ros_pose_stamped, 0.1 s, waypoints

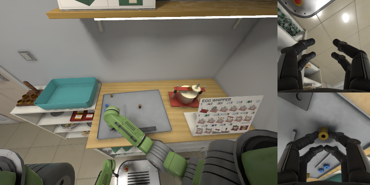R 404 154 888, 17 11 -98, -54 84 0, 17, tips 19 -17 146, 18 17 146, -18 7 143, -18 -8 143. L 130 256 546, -9 24 -97, -83 51 21, 40, tips 18 28 147, 18 -28 147, -18 -28 147, -18 28 147. Base. Camera 108 -4 1619, 64 -4 -77, -7 -100 0
right_pose: {position: {x: 0.4039, y: 0.1537, z: 0.8883}, orientation: {x: -0.279, y: 0.955, z: 0.030, w: 0.099}}
right_gripper: {position: 0.0172}
right_thumb: {thumb_x: 0.0186, thumb_y: -0.0167, thumb_z: 0.1464}
right_index: {index_x: 0.0184, index_y: 0.0165, index_z: 0.1465}
right_middle: {middle_x: -0.0184, middle_y: 0.0074, middle_z: 0.1432}
right_ring: {ring_x: -0.0184, ring_y: -0.0077, ring_z: 0.1429}
left_pose: {position: {x: 0.1297, y: 0.2557, z: 0.5457}, orientation: {x: -0.478, y: 0.869, z: 0.128, w: 0.016}}
left_gripper: {position: 0.0399}
left_thumb: {thumb_x: 0.0184, thumb_y: 0.0281, thumb_z: 0.1467}
left_index: {index_x: 0.0184, index_y: -0.0278, index_z: 0.1465}
left_middle: {middle_x: -0.0184, middle_y: -0.0278, middle_z: 0.1465}
left_ring: {ring_x: -0.0184, ring_y: 0.0277, ring_z: 0.1465}
base: {forward: 0.0000, left: 0.0000, turn_left: 0.000}

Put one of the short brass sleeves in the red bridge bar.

right_pose: {position: {x: 0.4035, y: 0.1535, z: 0.8948}, orientation: {x: -0.277, y: 0.955, z: 0.028, w: 0.104}}
right_gripper: {position: 0.0026}
right_thumb: {thumb_x: 0.0186, thumb_y: -0.0106, thumb_z: 0.1444}
right_index: {index_x: 0.0184, index_y: 0.0107, index_z: 0.1446}
right_middle: {middle_x: -0.0184, middle_y: 0.0112, middle_z: 0.1451}
right_ring: {ring_x: -0.0184, ring_y: -0.0115, ring_z: 0.1449}
left_pose: {position: {x: 0.1302, y: 0.2554, z: 0.5461}, orientation: {x: -0.478, y: 0.869, z: 0.129, w: 0.016}}
left_gripper: {position: 0.0386}
left_index: {index_x: 0.0184, index_y: -0.0276, index_z: 0.1467}
left_middle: {middle_x: -0.0184, middle_y: -0.0276, middle_z: 0.1467}
left_ring: {ring_x: -0.0184, ring_y: 0.0283, ring_z: 0.1467}
